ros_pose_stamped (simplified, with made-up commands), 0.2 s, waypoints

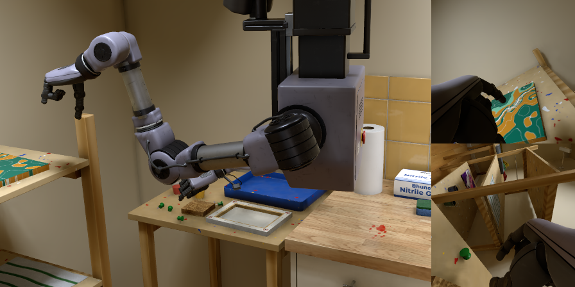R 525 -366 81, 70 -17 -70, 44 87 22, 14, tips 15 26 125, 22 67 125, 5 43 74, -11 40 66, -27 38 60. L 632 169 521, 34 -6 -94, -94 -4 -34, 59, tips 15 4 124, 25 -97 125, 5 -43 74, -11 -40 66, -27 -38 60. Base. Camera -187 1418 837, 30 -91 -29, -95 -30 -4
right_pose: {position: {x: 0.5251, y: -0.3659, z: 0.0812}, orientation: {x: 0.253, y: 0.885, z: 0.015, w: 0.390}}
right_gripper: {position: 0.0142}
right_thumb: {thumb_x: 0.0154, thumb_y: 0.0260, thumb_z: 0.1246}
right_index: {index_x: 0.0222, index_y: 0.0669, index_z: 0.1255}
right_middle: {middle_x: 0.0050, middle_y: 0.0435, middle_z: 0.0744}
right_ring: {ring_x: -0.0113, ring_y: 0.0399, ring_z: 0.0660}
right_little: {little_x: -0.0270, little_y: 0.0376, little_z: 0.0598}
left_pose: {position: {x: 0.6319, y: 0.1688, z: 0.5211}, orientation: {x: -0.706, y: 0.686, z: -0.145, w: 0.098}}
left_gripper: {position: 0.0590}
left_thumb: {thumb_x: 0.0152, thumb_y: 0.0040, thumb_z: 0.1243}
left_index: {index_x: 0.0251, index_y: -0.0966, index_z: 0.1253}
left_middle: {middle_x: 0.0050, middle_y: -0.0434, middle_z: 0.0743}
left_ring: {ring_x: -0.0113, ring_y: -0.0398, ring_z: 0.0664}
left_little: {little_x: -0.0271, little_y: -0.0377, little_z: 0.0595}
base: {forward: 0.0000, left: 0.0000, turn_left: 0.000}

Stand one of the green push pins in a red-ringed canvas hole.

right_pose: {position: {x: 0.5303, y: -0.3482, z: 0.0758}, orientation: {x: 0.237, y: 0.880, z: 0.021, w: 0.411}}
right_thumb: {thumb_x: 0.0155, thumb_y: 0.0258, thumb_z: 0.1246}
right_index: {index_x: 0.0222, index_y: 0.0668, index_z: 0.1251}
right_middle: {middle_x: 0.0050, middle_y: 0.0435, middle_z: 0.0745}
left_pose: {position: {x: 0.6319, y: 0.1684, z: 0.5213}, orientation: {x: -0.706, y: 0.686, z: -0.146, w: 0.098}}
left_gripper: {position: 0.0592}
left_thumb: {thumb_x: 0.0151, thumb_y: 0.0040, thumb_z: 0.1242}
left_index: {index_x: 0.0249, index_y: -0.0967, index_z: 0.1253}
left_middle: {middle_x: 0.0050, middle_y: -0.0434, middle_z: 0.0742}
left_ring: {ring_x: -0.0112, ring_y: -0.0398, ring_z: 0.0663}
left_little: {little_x: -0.0267, little_y: -0.0376, little_z: 0.0600}
